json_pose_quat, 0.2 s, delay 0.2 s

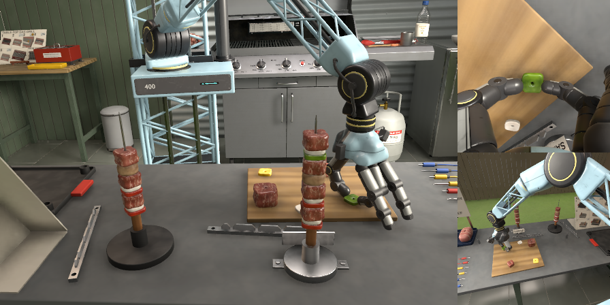R 711 480 822, -1 1 -100, 86 50 0, 27, tips 0 -29 158, 30 116 164, 0 22 160, -30 116 164. Base. Camera 1487 181 1278, -92 1 -38, 3 100 -5
{"arm": {"position": [0.711, 0.480, 0.822], "rotation": [0.004, -0.498, -0.867, -0.002], "gripper": 0.027, "thumb": [0.000, -0.029, 0.158], "index": [0.030, 0.116, 0.164], "middle": [0.000, 0.022, 0.160], "ring": [-0.030, 0.116, 0.164]}, "base": [0.000, 0.000, 0.000]}

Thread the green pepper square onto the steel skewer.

{"arm": {"position": [0.707, 0.453, 0.862], "gripper": 0.012, "thumb": [0.000, -0.024, 0.156], "index": [0.030, 0.103, 0.172], "middle": [0.000, 0.016, 0.157], "ring": [-0.030, 0.107, 0.170]}}
